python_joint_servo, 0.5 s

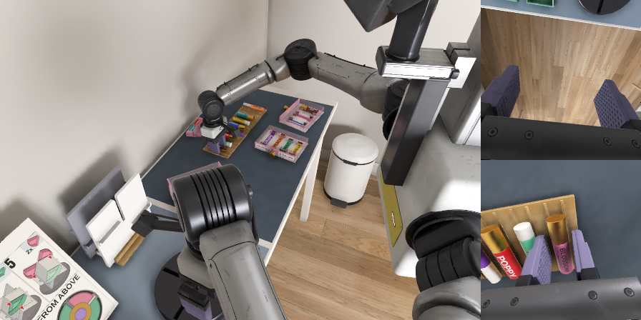R joints 85 50 -106 80 94 -73 47, 568 -372 24, -8 2 -100, 32 95 0, 28. L joints 121 62 -93 119 -66 104 40, 401 299 364, 2 0 -100, -32 -95 0, 94. Torso joints 363. Base. Camera 322 538 834, 13 -72 -68, -99 -16 -1
right.servo_j([1.479, 0.874, -1.849, 1.393, 1.635, -1.276, 0.829])
right.gripper.move(0.028)
left.servo_j([2.120, 1.090, -1.631, 2.069, -1.151, 1.809, 0.701])
left.gripper.move(0.094)
torso.move(0.363)
base.move(0.000, 0.000, 0.000)

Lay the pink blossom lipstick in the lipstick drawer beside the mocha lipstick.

right.servo_j([1.475, 0.876, -1.846, 1.390, 1.642, -1.272, 0.822])
right.gripper.move(0.012)
